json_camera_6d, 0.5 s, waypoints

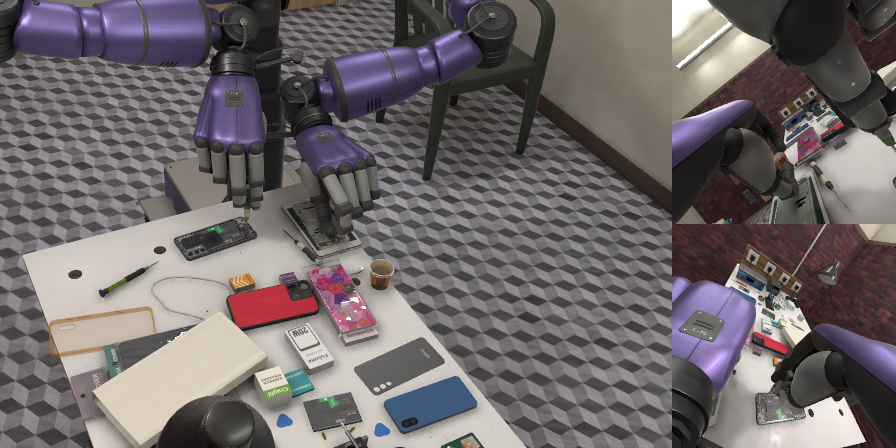R -181 -57 1645, -4 86 52, 8 52 -85, 0, tips 28 72 217, 42 92 220, 10 88 218, -18 75 98, -39 73 89. L 4 28 1643, 18 98 8, -36 0 93, 12, tips 29 -54 196, 30 -110 198, 11 -76 130, -17 -70 116, -37 -69 104. Camera 1126, 8 -77 -64
{"right": {"position": [-0.181, -0.057, 1.645], "rotation": [0.996, -0.007, 0.089, 0.080, 0.518, -0.852], "gripper": 0.000, "thumb": [0.028, 0.072, 0.217], "index": [0.042, 0.092, 0.220], "middle": [0.010, 0.088, 0.218], "ring": [-0.018, 0.075, 0.098], "little": [-0.039, 0.073, 0.089]}, "left": {"position": [0.004, 0.028, 1.643], "rotation": [-0.914, 0.197, -0.354, -0.362, -0.004, 0.932], "gripper": 0.012, "thumb": [0.029, -0.054, 0.196], "index": [0.030, -0.110, 0.198], "middle": [0.011, -0.076, 0.130], "ring": [-0.017, -0.070, 0.116], "little": [-0.037, -0.069, 0.104]}}

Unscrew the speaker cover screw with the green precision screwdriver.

{"right": {"position": [-0.182, -0.049, 1.653], "rotation": [0.996, -0.007, 0.088, 0.080, 0.517, -0.852], "gripper": 0.000, "thumb": [0.028, 0.080, 0.214], "index": [0.040, 0.086, 0.217], "middle": [0.010, 0.086, 0.217], "ring": [-0.018, 0.075, 0.097], "little": [-0.038, 0.073, 0.089]}, "left": {"position": [0.005, 0.028, 1.643], "rotation": [-0.914, 0.197, -0.355, -0.363, -0.004, 0.932], "gripper": 0.012, "thumb": [0.029, -0.054, 0.196], "index": [0.030, -0.109, 0.198], "middle": [0.011, -0.076, 0.130], "ring": [-0.017, -0.071, 0.116], "little": [-0.037, -0.068, 0.103]}}
